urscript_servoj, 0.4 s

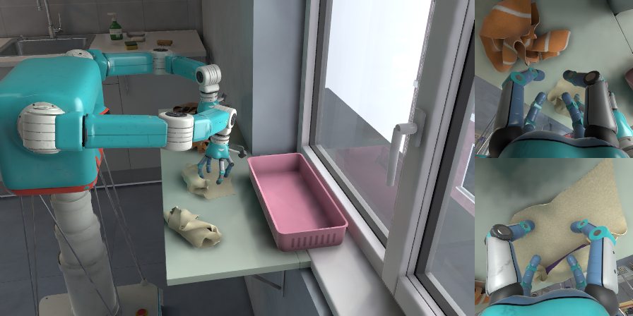R joints 85 11 -83 55 96 -85 -136, 477 -2 20, -19 -5 -98, -95 -26 20, 73, tips 0 -46 122, 42 0 123, 0 41 123, -42 0 123. L joints 76 45 -65 93 -96 93 62, 488 166 108, -1 0 -100, 100 -1 -1, 42, tips 0 28 123, 28 0 123, 0 -27 123, -28 0 123. Torso joints 385. Base. Camera 335 -1285 768, 15 87 -47, 98 -18 -1
servoj([1.4878, 0.1852, -1.4470, 0.9572, 1.6721, -1.4868, -2.3668]) # right
rq_move(108) # right
set_thumb([0.000, -0.046, 0.122]) # right
set_index([0.042, 0.000, 0.123]) # right
set_middle([0.000, 0.041, 0.123]) # right
set_ring([-0.042, 0.000, 0.123]) # right
servoj([1.3242, 0.7771, -1.1291, 1.6303, -1.6679, 1.6164, 1.0843]) # left
rq_move(170) # left
set_thumb([0.000, 0.028, 0.123]) # left
set_index([0.028, 0.000, 0.123]) # left
set_middle([0.000, -0.027, 0.123]) # left
set_ring([-0.028, 0.000, 0.123]) # left
set_torso([0.385])
set_base([0.000, 0.000, 0.0000])

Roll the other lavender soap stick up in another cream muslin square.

servoj([1.4954, 0.1994, -1.4776, 0.9685, 1.6820, -1.4434, -2.3237]) # right
rq_move(144) # right
set_thumb([0.000, -0.034, 0.121]) # right
set_index([0.024, 0.000, 0.119]) # right
set_middle([0.000, 0.024, 0.119]) # right
set_ring([-0.025, 0.000, 0.119]) # right
servoj([1.3245, 0.7763, -1.1293, 1.6284, -1.6679, 1.6165, 1.0831]) # left
set_middle([0.000, -0.028, 0.123]) # left
